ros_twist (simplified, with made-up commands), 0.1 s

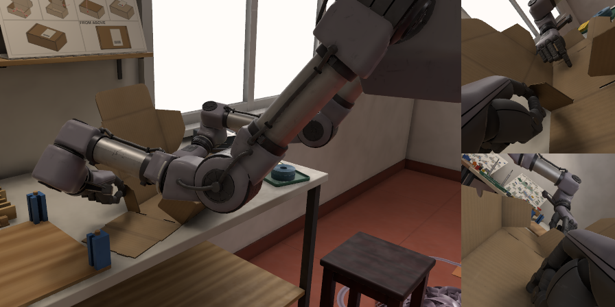R 534 -56 13, 4 45 -89, 7 89 45, 0, tips 21 44 80, 20 47 124, 5 43 74, -11 40 66, -27 37 60. L 584 176 40, 9 -29 -95, -27 91 -30, 0, tips 32 -78 94, 26 -109 122, 5 -40 64, -11 -38 58, -27 -37 54. Base. Camera -42 866 472, 40 -86 -31, -90 -43 3

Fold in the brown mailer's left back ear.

right_twist: {linear: {x: 0.000, y: 0.000, z: 0.000}, angular: {x: 0.00, y: 0.00, z: 0.00}}
right_gripper: {position: 0.000}
right_thumb: {thumb_x: 0.000, thumb_y: 0.000, thumb_z: 0.000}
right_index: {index_x: 0.000, index_y: 0.000, index_z: 0.000}
right_middle: {middle_x: 0.000, middle_y: 0.000, middle_z: 0.000}
right_ring: {ring_x: 0.000, ring_y: 0.000, ring_z: 0.000}
right_little: {little_x: 0.000, little_y: 0.000, little_z: 0.000}
left_twist: {linear: {x: -0.027, y: -0.075, z: -0.010}, angular: {x: -0.07, y: -0.04, z: 0.43}}
left_gripper: {position: 0.000}
left_thumb: {thumb_x: 0.000, thumb_y: 0.000, thumb_z: 0.000}
left_index: {index_x: 0.000, index_y: 0.000, index_z: 0.000}
left_middle: {middle_x: 0.000, middle_y: 0.000, middle_z: 0.000}
left_ring: {ring_x: 0.000, ring_y: 0.000, ring_z: 0.000}
left_little: {little_x: 0.000, little_y: 0.000, little_z: 0.000}
cmd_vel: {linear: {x: 0.000, y: 0.000}, angular: {z: 0.00}}
